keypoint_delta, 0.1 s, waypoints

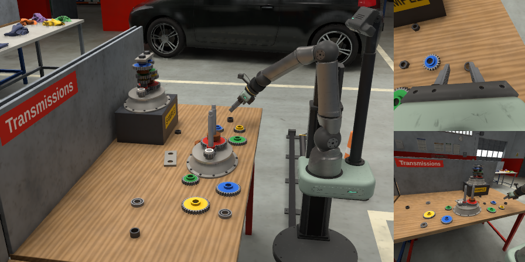R 169 775 2114, -64 74 21, 32 1 95, 46. Camera 863, -1 39 92, 100 2 0

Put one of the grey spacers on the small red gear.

R500521524499499503500498502
